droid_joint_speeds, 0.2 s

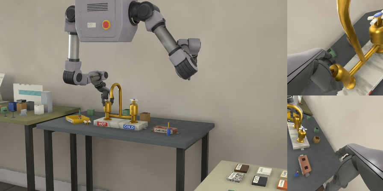R joints -8 38 133 45 -79 -4, 409 -305 358, 0 0 -100, 85 53 0, 96, tips 15 -12 123, 26 105 124, 5 106 125, -16 106 122, -40 102 103. L joints -6 6 98 14 -56 -14, 446 280 147, 0 0 -100, -98 22 0, 47, tips 14 -15 124, 23 -77 125, 5 -77 125, -11 -40 64, -27 -38 57. Torso joints 713. Base. Camera -1669 -1038 561, 89 44 -14, 44 -90 0

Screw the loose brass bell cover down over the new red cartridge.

[0.01, -0.01, 0.00, 0.00, 0.00, 0.00, 0.00, 0.000, 0.000, 0.000, 0.000, 0.000, 0.000, 0.000, 0.000, 0.000, 0.000, 0.000, 0.000, 0.000, 0.000, 0.000, 0.01, 0.03, -0.01, 0.07, -0.02, -0.07, 0.67, 0.002, -0.029, -0.018, -0.003, 0.026, -0.010, 0.000, 0.024, -0.012, 0.000, 0.000, -0.009, 0.000, 0.000, 0.000, 0.000, 0.000, 0.000, 0.00]
